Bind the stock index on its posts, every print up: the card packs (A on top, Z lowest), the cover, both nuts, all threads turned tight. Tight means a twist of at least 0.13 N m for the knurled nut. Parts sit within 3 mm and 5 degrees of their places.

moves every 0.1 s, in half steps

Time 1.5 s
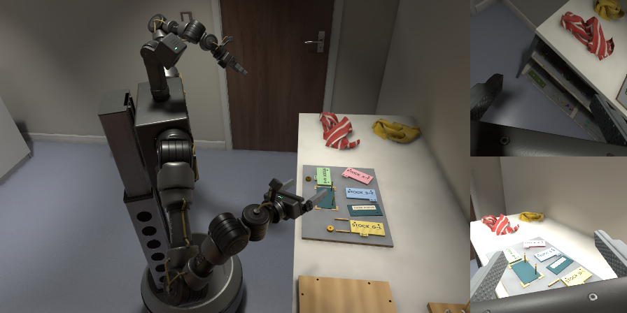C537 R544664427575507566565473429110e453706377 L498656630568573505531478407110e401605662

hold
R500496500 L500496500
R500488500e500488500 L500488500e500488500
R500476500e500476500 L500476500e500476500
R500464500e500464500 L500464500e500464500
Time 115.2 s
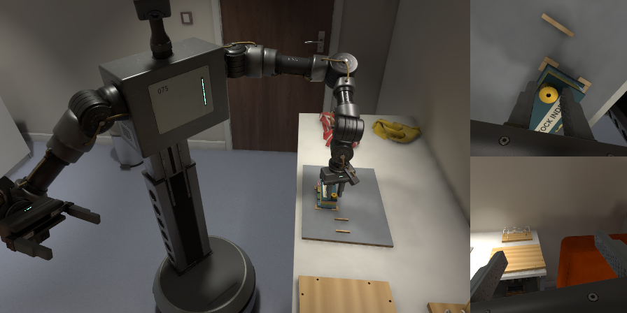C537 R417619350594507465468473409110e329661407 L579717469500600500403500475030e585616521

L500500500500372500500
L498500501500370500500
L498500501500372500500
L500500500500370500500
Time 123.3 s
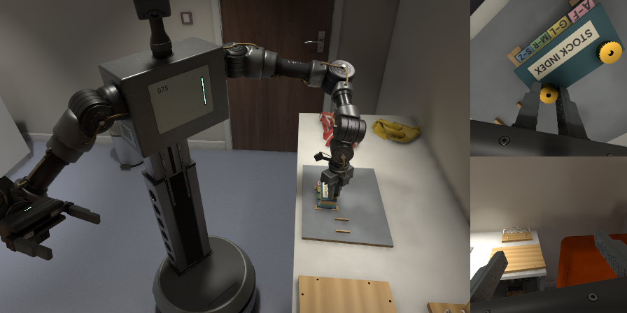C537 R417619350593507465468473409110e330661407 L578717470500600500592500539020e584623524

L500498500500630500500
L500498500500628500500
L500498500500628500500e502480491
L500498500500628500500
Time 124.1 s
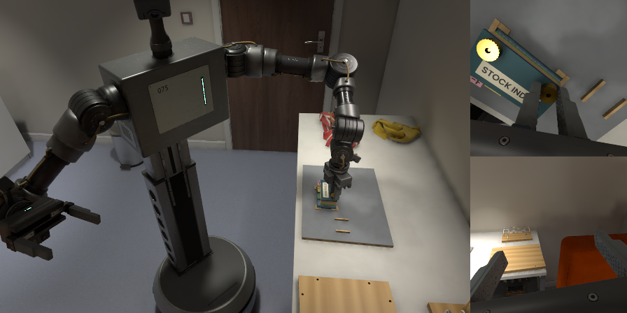C537 R417619350593507465468473409110e330661407 L579717469500600500518500402020e585616521

L499498502500630500500
L500498500500630500500e500478485
L500498500500630500500
L500498500500628500500
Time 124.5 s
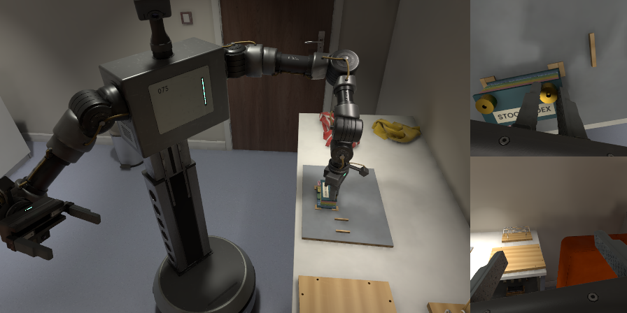C537 R417619350593507465468473409110e329661407 L579717469500600500434500425020e585612519

L498498501500626500500
L501498502500630500500e500492492
L501498502500628500500
L501498502500628500500e500502500
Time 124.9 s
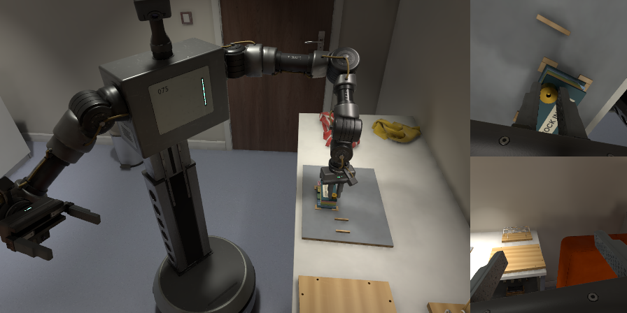C537 R417619350593507465468473409110e329661407 L579717469500600500400500504020e585610518

L498498501500630500500
L498500501500628500500e499502498
L500500500500628500500
L500500500501620502510
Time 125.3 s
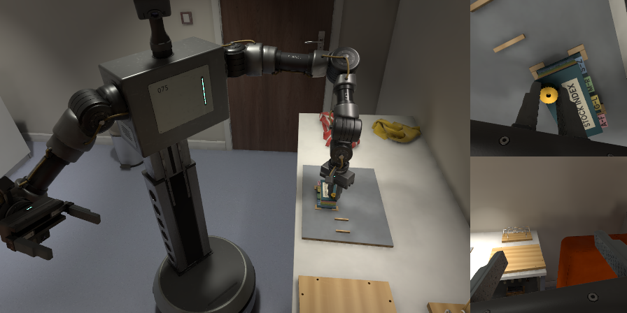C537 R417619350594507465468473409110e330661407 L578717469500600500441500580020e585610517

L500498500500580500500
L501498502500534500500
hold
L501500502501492502500
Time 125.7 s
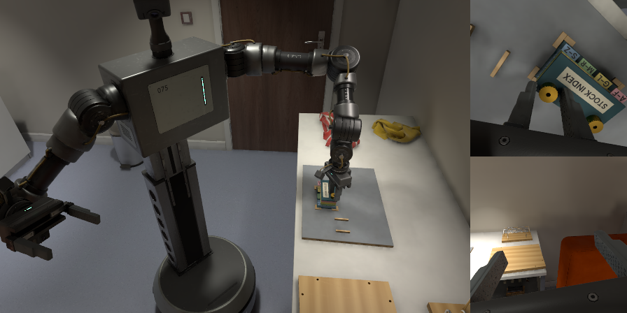C537 R417619350594507465468473409110e330661407 L579717470500600500473500596030e585608517

L500500500500452500500
L500500500500408500500
L500500500500384500500
L500500500500378500500
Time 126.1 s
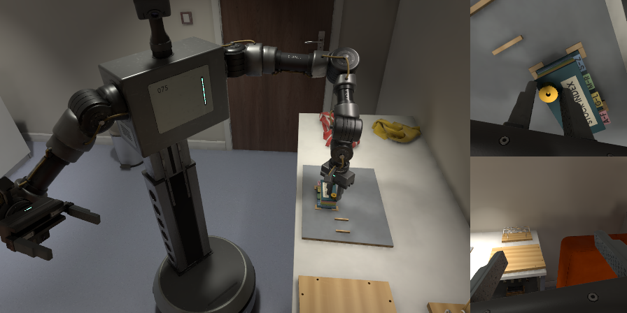C537 R417619350594507465468473409110e330661407 L579717469500600500429500570030e585611519

L500500500500376500500
L500500500500376500500
L500500500500376500500
L500500500500376500500
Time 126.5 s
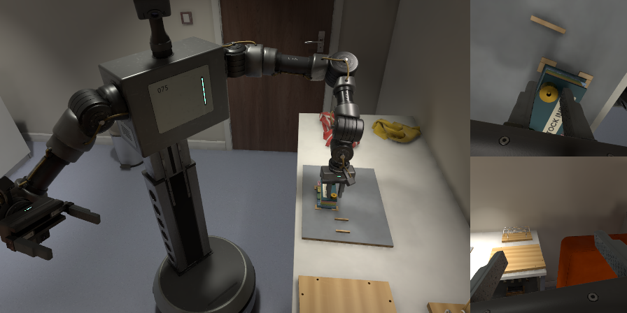C537 R417619350594507465468473409110e330661407 L579717470500600500400500492030e585615521

L500500500500376500500
L498500501502376499500e499512502
L500500500502376499500
L500500500500378500500
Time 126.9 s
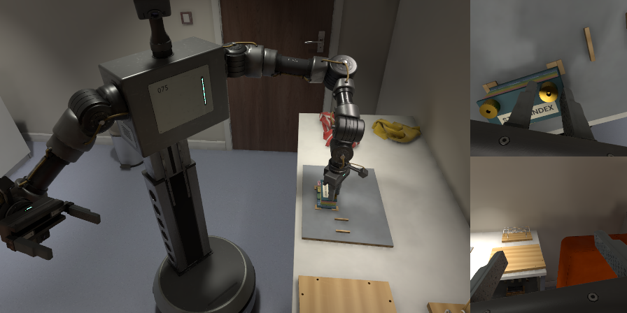C537 R417619350594507465468473409110e330661407 L578717469500600500442500419030e585619522

L500500500500378500500
L500500500500376500500
L500500500500378500500e499510502
L500500500500376500500
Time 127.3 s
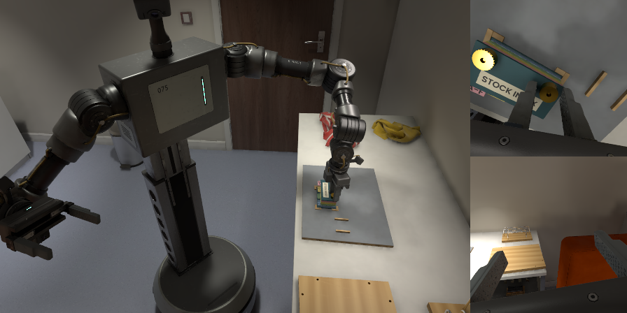C537 R417619350594507465468473409110e330661407 L579717470500600500524500403030e584622524

L500500500500378500500
L500500500500376500500
L500500500500378500500e500500500
L500500500500376500500
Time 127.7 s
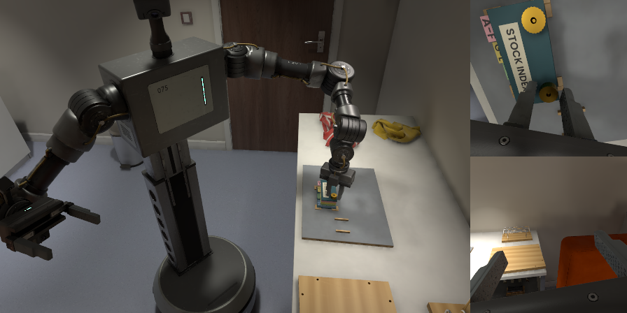C537 R417619350594507465468473409110e330661407 L579717469500600500589500455030e584624525

L500500500500378500500e499500498
L498500501501378502500e501494498
L500500500500378500500
L500500500500376500500
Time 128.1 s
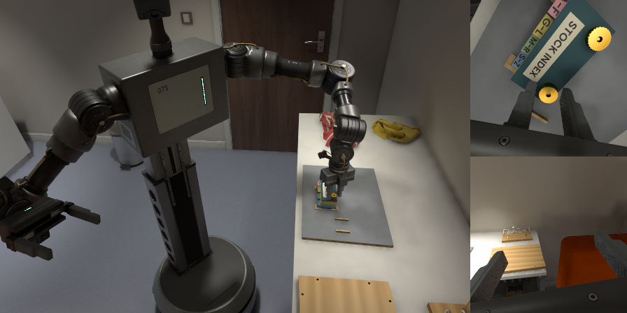C537 R417619350593507465468473409110e330661407 L579717469500600500593500537030e584624525

L500498500500374500500e497512505
L501500502500384500480
L500500500500424500500
L498500501501468502500
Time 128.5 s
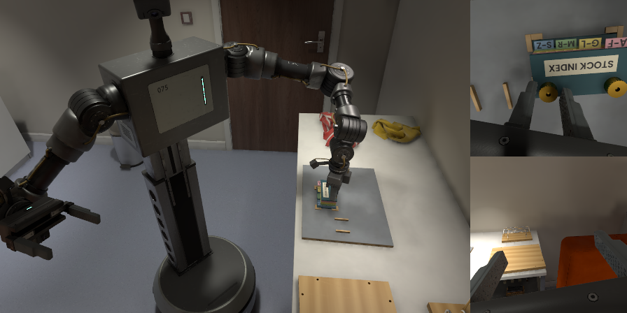C537 R417619350594507465468473409110e330661407 L579717470500600500543500590022e584626525

hold
L500500500500500500500
hold
hold
hold
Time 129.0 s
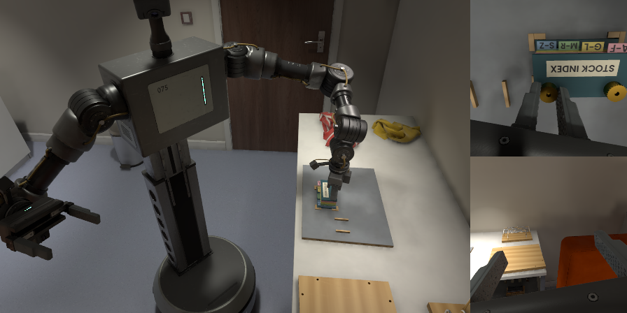C537 R417619350594507465468473409110e330661407 L579717470500600500540500592021e584626525

L500500500500544500500
L500500500500586500500
L500500500500608500500e503484497
L500500500500610500500
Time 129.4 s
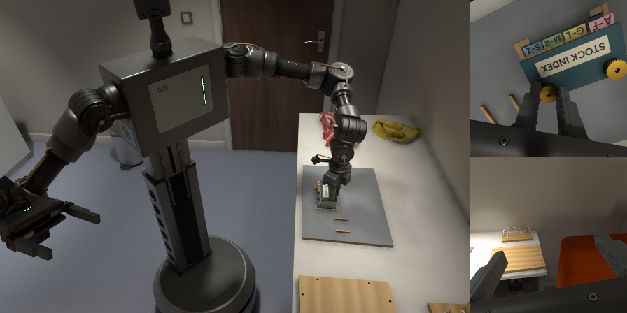C537 R417619350594507465468473409110e330661407 L579717470500600500577500564021e584625525

L500500500500612500500
L500500500500610500500
L500500500500610500500e503482495
L500500500500610500500
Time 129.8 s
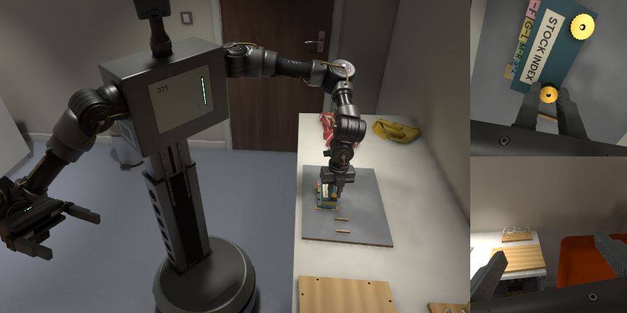C537 R417619350594507465468473409110e330661407 L579717470500600500600500492021e584622524

L500500500500612500500
L500500500500610500500
L500500500500610500500e502482491
L500500500500610500500
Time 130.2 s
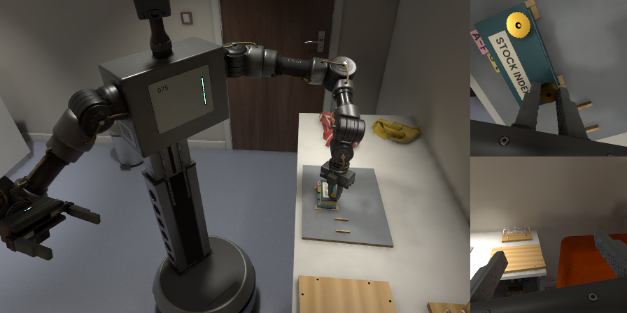C537 R417619350594507465468473409110e330661407 L579717469500600500565500424021e585619523

L500498500500610500500
L498498501500612500500
L498498501500610500500
L500498500500610500500e501478489
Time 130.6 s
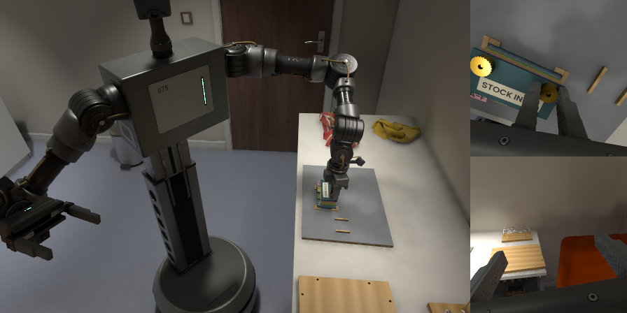C537 R417619350593507465468473409110e330661407 L579717469500600500495500400021e585616521

L500498500500612500500
L500498500500612500500
L500500500500610500500
L500500500500610500500
